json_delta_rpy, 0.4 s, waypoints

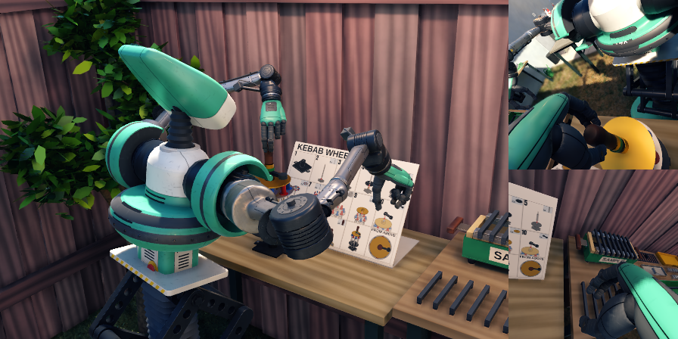R 390 -392 302, 5 16 -99, 94 -34 -1, 34, tips 15 22 124, 24 71 126, 6 71 126, -10 40 66, -22 39 59. L 406 52 354, -1 -1 -100, 69 73 -1, 26, tips 15 -25 124, 23 -66 125, 7 -66 125, -10 -43 56, -22 -42 51. Base. Camera -680 -1113 888, 62 70 -36, 74 -67 -5

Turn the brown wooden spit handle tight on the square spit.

{"right": {"position": {"x": 0.1, "y": -0.3, "z": 0.0}, "thumb": {"thumb_x": 0.1, "thumb_y": 0.8, "thumb_z": 0.0}, "ring": {"ring_x": 0.0, "ring_y": 0.2, "ring_z": 0.0}, "little": {"little_x": 0.6, "little_y": 0.8, "little_z": -0.8}}, "left": {"position": {"x": 0.5, "y": -1.0, "z": 0.6}, "rotation": {"roll": 0.3, "pitch": -0.1, "yaw": 15.1}, "grip": 0.28, "thumb": {"thumb_x": -0.2, "thumb_y": 1.1, "thumb_z": 0.0}, "index": {"index_x": 0.2, "index_y": -1.0, "index_z": 0.0}, "middle": {"middle_x": 0.1, "middle_y": -1.1, "middle_z": 0.0}, "ring": {"ring_x": -0.1, "ring_y": -0.3, "ring_z": -0.2}, "little": {"little_x": 0.6, "little_y": 0.8, "little_z": 0.8}}}
